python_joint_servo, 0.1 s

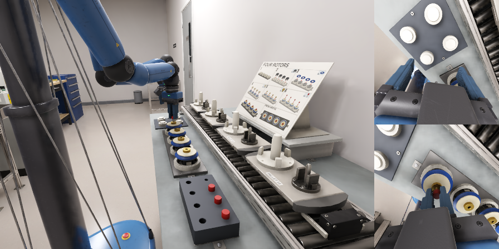R joints -52 24 68 0 -92 6, 391 175 55, 0 0 -100, 71 -70 0, 16. L joints 22 -3 110 0 -107 24, 389 339 90, 0 0 -100, 72 -70 0, 94. Torso joints 845. Base. Camera 282 -776 322, 17 93 -31, 98 -19 -3
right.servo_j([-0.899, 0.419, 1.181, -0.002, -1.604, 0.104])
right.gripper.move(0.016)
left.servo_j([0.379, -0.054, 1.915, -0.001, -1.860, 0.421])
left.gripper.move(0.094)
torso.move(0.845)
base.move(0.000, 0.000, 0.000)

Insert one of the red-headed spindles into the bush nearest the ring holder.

right.servo_j([-0.899, 0.422, 1.144, -0.002, -1.567, 0.104])
right.gripper.move(0.000)
